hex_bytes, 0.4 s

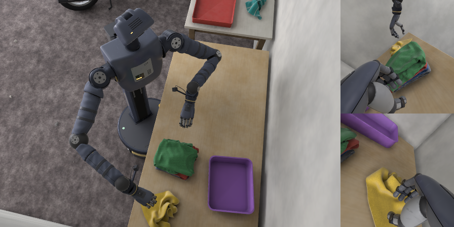R -152 1504 251, 6 100 -3, 91 -7 -41, 32, tips 15 23 124, 21 70 125, 4 70 125, -13 71 121, -28 73 109. L 43 1454 673, -7 97 -24, 26 25 93, 24, tips 15 -27 124, 21 -67 126, 4 -66 125, -13 -67 122, -27 -69 109. Base. Camera 2382, -2 89 45, 100 2 0

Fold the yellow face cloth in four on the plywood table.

6CD6FD9A38388017B9AA9800800800800800800800800800800800800800800800800800800800800800BF9800800800800800800800800800800800800800800800800800800
